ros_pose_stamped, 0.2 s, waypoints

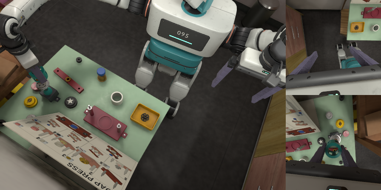R 499 -463 1051, -1 1 -100, -46 -89 -1, 54. L 350 225 1220, 0 0 -100, 0 -100 0, 128. Camera 745 -13 1758, -43 -5 -90, -36 92 12
right_pose: {position: {x: 0.4989, y: -0.4635, z: 1.0506}, orientation: {x: -0.971, y: 0.238, z: 0.004, w: 0.004}}
right_gripper: {position: 0.0544}
left_pose: {position: {x: 0.3500, y: 0.2249, z: 1.2198}, orientation: {x: 1.000, y: 0.000, z: 0.000, w: 0.000}}
left_gripper: {position: 0.1280}

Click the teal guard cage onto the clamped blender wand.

right_pose: {position: {x: 0.5048, y: -0.4750, z: 1.0362}, orientation: {x: -0.971, y: 0.239, z: 0.000, w: 0.002}}
right_gripper: {position: 0.0390}
left_pose: {position: {x: 0.3498, y: 0.2249, z: 1.2197}, orientation: {x: 1.000, y: 0.000, z: 0.000, w: 0.001}}
